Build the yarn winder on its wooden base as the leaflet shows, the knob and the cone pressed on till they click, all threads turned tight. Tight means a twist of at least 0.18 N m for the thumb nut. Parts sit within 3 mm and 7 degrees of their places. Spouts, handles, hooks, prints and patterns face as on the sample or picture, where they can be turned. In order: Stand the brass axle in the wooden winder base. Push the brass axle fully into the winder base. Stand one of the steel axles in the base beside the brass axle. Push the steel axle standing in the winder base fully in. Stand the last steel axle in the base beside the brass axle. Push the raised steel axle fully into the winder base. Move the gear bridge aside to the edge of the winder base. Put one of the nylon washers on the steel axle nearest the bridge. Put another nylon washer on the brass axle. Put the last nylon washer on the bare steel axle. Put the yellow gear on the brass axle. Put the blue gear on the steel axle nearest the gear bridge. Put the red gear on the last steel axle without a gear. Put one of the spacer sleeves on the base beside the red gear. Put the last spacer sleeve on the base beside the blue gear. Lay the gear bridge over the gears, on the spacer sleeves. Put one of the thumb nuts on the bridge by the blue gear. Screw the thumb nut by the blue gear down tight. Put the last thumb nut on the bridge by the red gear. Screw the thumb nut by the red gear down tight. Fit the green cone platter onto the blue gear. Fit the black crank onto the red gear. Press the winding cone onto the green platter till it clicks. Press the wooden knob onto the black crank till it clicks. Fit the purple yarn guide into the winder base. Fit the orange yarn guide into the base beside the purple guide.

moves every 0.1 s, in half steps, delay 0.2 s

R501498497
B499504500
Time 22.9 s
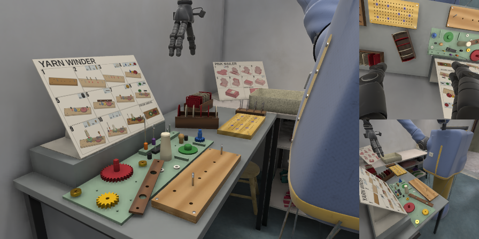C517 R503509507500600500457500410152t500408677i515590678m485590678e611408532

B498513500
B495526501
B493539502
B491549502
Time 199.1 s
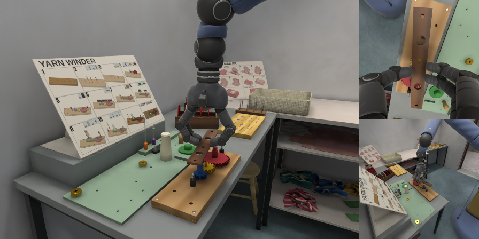C517 R518570406499600501406499534026t500475660i515523660m485523660e613429387

R507526508501512497500
R502514499502504499500
hold
hold
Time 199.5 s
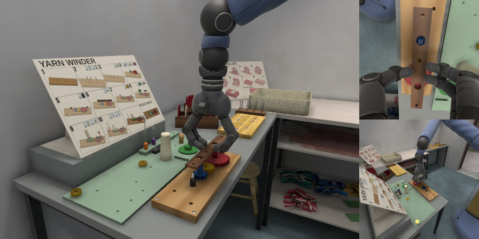C517 R521577410500600501412499548026t500475660i515523660m485523660e615434389

hold
hold
R500498500
R501500502500502500500
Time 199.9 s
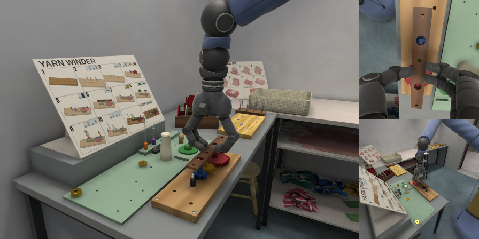C517 R522577410500600501413499548026t500475660i515523660m485523660e615434390

R503502501
R502502499
R501502497
R501502497t500510495m500493498
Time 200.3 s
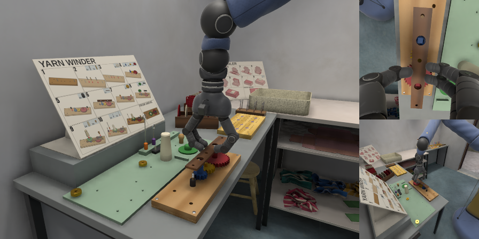C517 R522578410500600501413499549026t500475660i515523660m485523660e615435390

R501502497
R501502497
R500504496
R500506496
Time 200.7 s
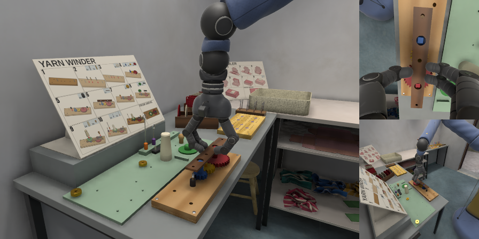C517 R522579410500600501413499549026t500475659i515523661m485523661e615435390

R499506498e498508505
R499504498e495504504
R501502497
R501502497
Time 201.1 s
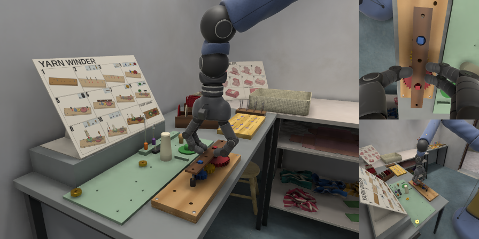C517 R522581410500600501413499549026t500475659i515523661m485523661e614436391

R501502497
R501502497
R501502497
R501504497
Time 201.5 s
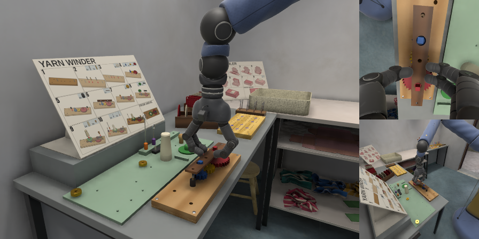C517 R522582410500600501413499549026t500475659i515523660m485523661e614436391

R501506497t500509495m500494496
R499510498
R499496498
hold
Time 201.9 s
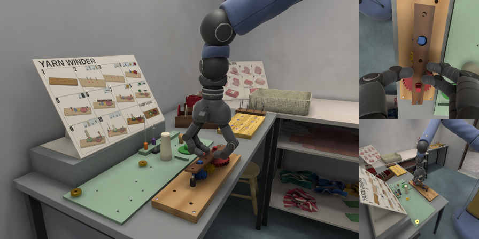C517 R522583410500600501413499549021t500476658i515525661m485516658e614437392

Rt500508497i500488495m500499500
hold
hold
hold
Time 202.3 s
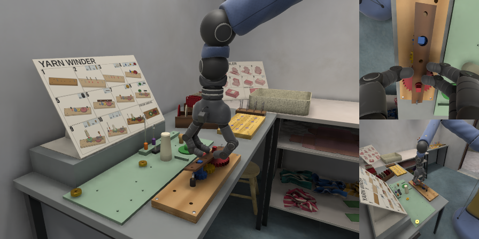C517 R522583410500600501413499549021t500477658i515525661m485515657e614437392

hold
R499498498501498502500
hold
R501500497
R501502497
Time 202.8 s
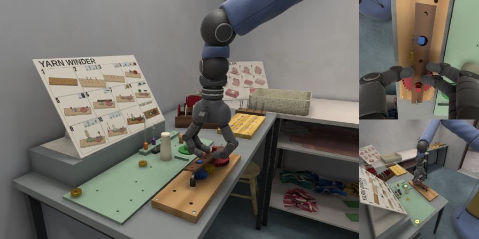C517 R522583410499600501413499549020t500477659i515525661m485515657e614437392

R499506498
R499510498
R501496497i500487494m500499500
hold
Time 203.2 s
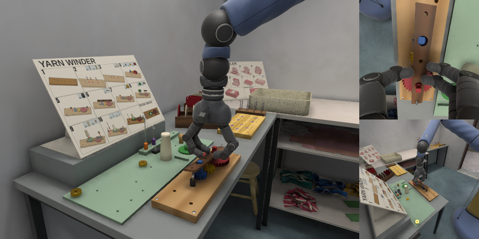C517 R522583410499600502413499549021t500477658i515525661m485515657e614438392

hold
hold
hold
hold
hold
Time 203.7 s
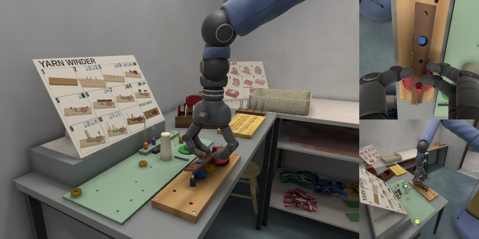C517 R522583410499600501413499549020t500477659i515525661m485514657e615438392

R499498498500498500500
R499500498
R499500498
R499502498
R499506498
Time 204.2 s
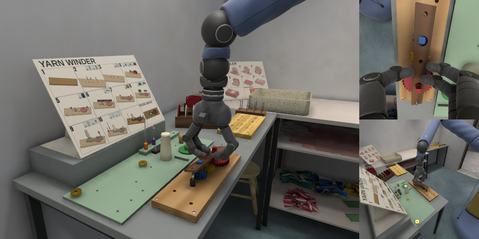C517 R522583410499600501413499549020t500476659i515525661m485514657e614438392

R499510498
R501496497500500500500
R501496497
R501498497500498500500
hold
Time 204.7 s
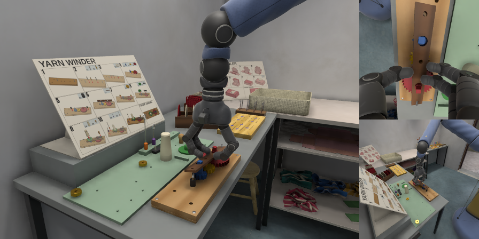C517 R522583410499600501413499549020t500476658i515525661m485514657e614438392

hold
hold
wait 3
R499500498
R499504498
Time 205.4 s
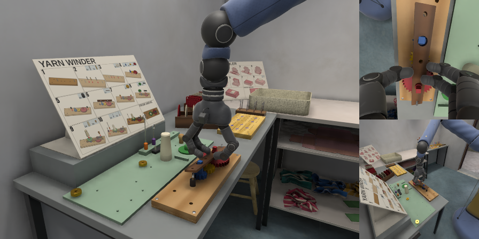C517 R522583410499600501413499549020t500476659i515525661m485514657e615438392

R499508498
R499512498t500508497i500487493
R501496497
R501496497
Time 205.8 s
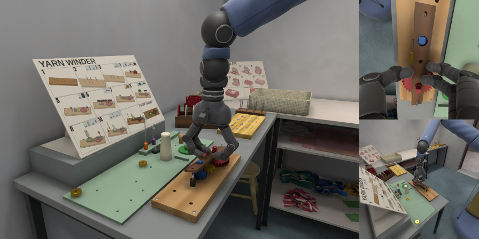C517 R522583410499600501413499549021t500476658i515525661m485514657e614439392

Rt500510496i500489497
hold
hold
hold
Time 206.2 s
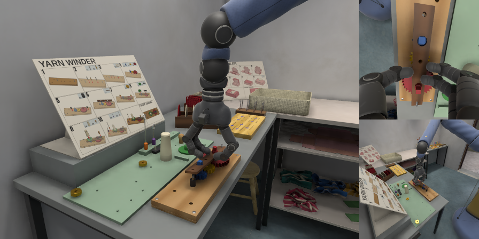C517 R522584410499600501413499549021t500476659i515525660m485514657e615439392

hold
hold
R499498498
R499500498
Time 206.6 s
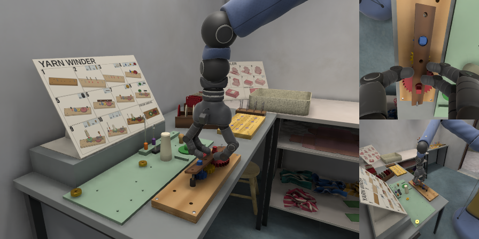C517 R522584410499600501413499549020t500477659i515525662m485514657e615439392

R499502498
R499504498
R497506499
R497506499
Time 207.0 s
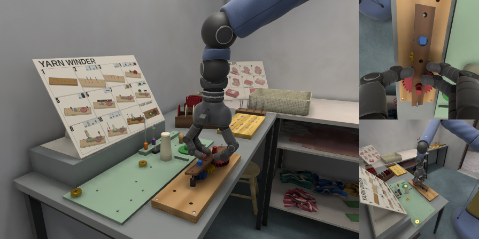C517 R522584410499600501413499549020t500477659i515525662m485514657e615439393

R497504499
R497504499
R497502499501498502500
R497500499
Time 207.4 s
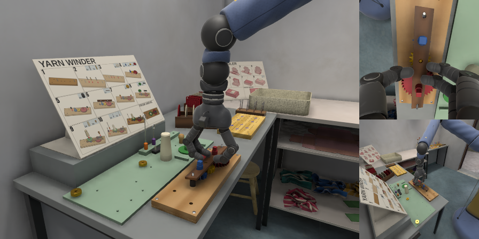C517 R522586410499600501413499549020t500477659i515525662m485514657e614440393

hold
hold
R499498498
R501496497t500507496i500492496
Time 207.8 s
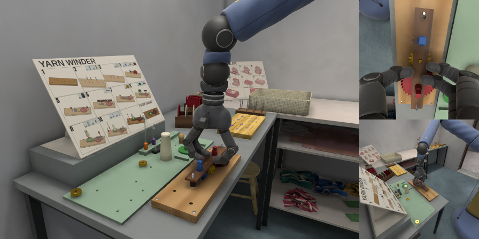C517 R522586410499600501413498549020t500476660i515524661m485514657e615441393

Rt500502499i500497499
Rt500499500i500501500m500501500
Rt500498500i500502500m500502500
Rt500496500i500504500m500504500
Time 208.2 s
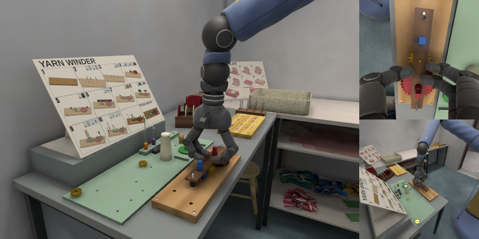C517 R522586410499600501413498549020t500476660i515524661m485514657e615441393

R501496497t500494500i500506500m500510501
Rt500496499i500502499m500510502
Rm500508502
hold
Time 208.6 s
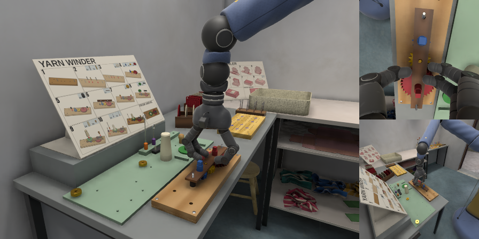C517 R522586410499600501412498548031t500471660i515529661m485521658e615441393

hold
R501494497i500499500m500502501
R499482498t500501500
R496466495500498500500
R476452488500490500500
